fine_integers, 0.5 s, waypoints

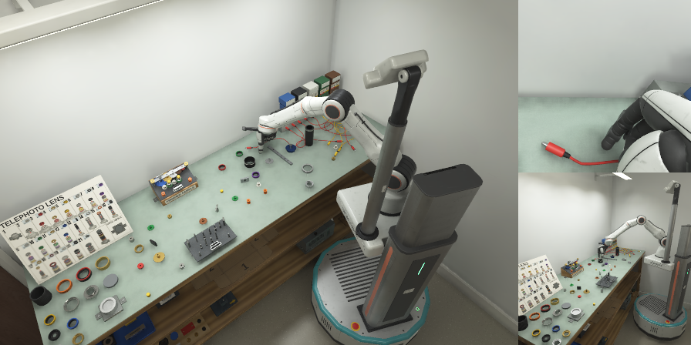R 672 426 841, 4 13 -99, 95 -30 0, 40, tips 22 24 177, 22 109 178, 9 61 102, -14 57 91, -30 56 82. Base. Camera -741 688 2110, 69 -11 -72, -23 -97 -7
67225,42570,84097,-24631,-17996,-1686,3980,2163,2425,17655,2190,10921,17809,897,6148,10235,-1410,5690,9053,-3024,5636,8159,0,0,0

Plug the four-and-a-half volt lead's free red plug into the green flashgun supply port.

67257,42598,90044,-24631,-17997,-1700,4878,2106,1846,17695,2157,11484,17745,895,6212,10539,-1412,5693,9427,-2962,5513,8481,-5,10,-1
